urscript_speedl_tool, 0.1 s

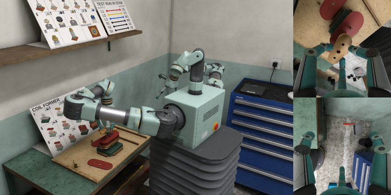R 151 672 1648, -21 91 36, 84 -2 55, 142, tips 0 -82 147, 71 41 147, -71 41 147. L -202 703 1225, -1 100 -1, 76 1 66, 40, tips 0 26 145, 29 -17 147, -22 -12 144. Camera 878, 1 39 92, 100 -1 0

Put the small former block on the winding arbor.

speedl(in_tool([0.001, 0.004, 0.002, 0.00, 0.00, 0.00]), a=5) # right
rq_move(0) # right
set_thumb([0.000, 0.000, 0.000]) # right
set_index([0.000, 0.000, 0.000]) # right
set_middle([0.000, 0.000, 0.000]) # right
speedl(in_tool([0.044, 0.054, 0.018, -0.05, -0.04, 0.45]), a=5) # left
rq_move(209) # left
set_thumb([0.000, 0.000, 0.000]) # left
set_index([0.000, 0.000, 0.000]) # left
set_middle([0.000, 0.000, 0.000]) # left
